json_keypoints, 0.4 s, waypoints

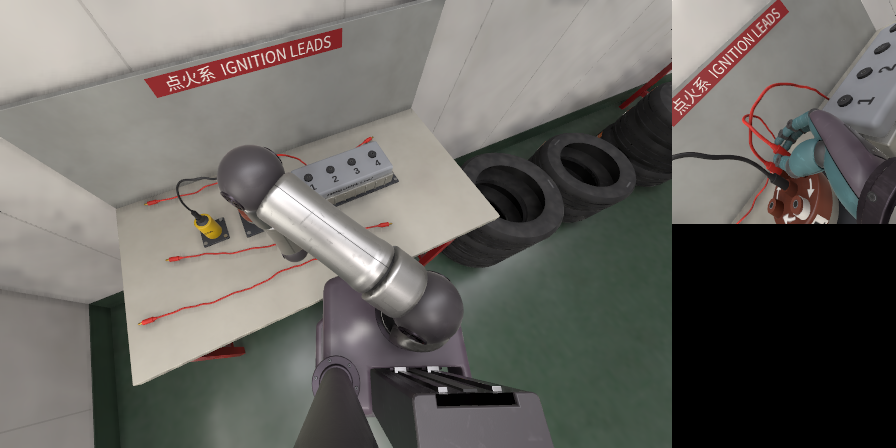R 455 382 159, 52 85 -11, 85 -52 2, 11, tips 15 35 125, 24 61 126, 7 60 125, -10 43 56, -22 41 51. Base. Camera 3 156 837, 43 -1 -90, -2 -100 0
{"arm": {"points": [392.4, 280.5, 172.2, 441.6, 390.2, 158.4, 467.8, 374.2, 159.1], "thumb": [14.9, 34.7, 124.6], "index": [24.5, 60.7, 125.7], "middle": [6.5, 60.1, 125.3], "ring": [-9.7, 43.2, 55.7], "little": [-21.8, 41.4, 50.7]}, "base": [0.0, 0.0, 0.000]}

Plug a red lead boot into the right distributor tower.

{"arm": {"points": [392.5, 280.7, 169.6, 446.2, 387.6, 155.6, 463.2, 377.2, 156.1], "thumb": [15.8, 47.9, 120.6], "index": [23.1, 53.5, 123.5], "middle": [6.2, 53.9, 122.6], "ring": [-9.8, 43.5, 55.5], "little": [-21.1, 40.6, 51.2]}, "base": [0.0, 0.2, 0.000]}
